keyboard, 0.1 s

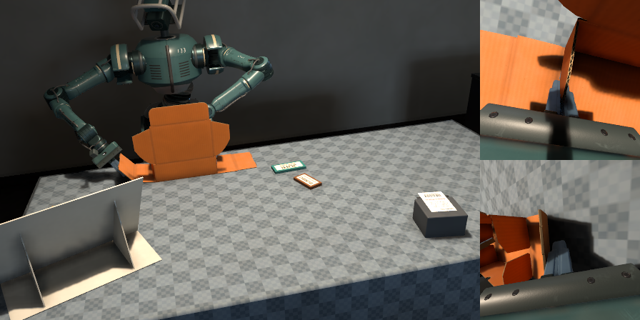R -518 821 1630, 59 79 -16, -79 53 -31, 0. L -161 833 1706, 7 93 -37, -98 0 -19, 3. Base. Camera 853, -3 44 90, 100 6 0

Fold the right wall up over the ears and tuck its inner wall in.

R> d2 r9 s2 z12 L> x3
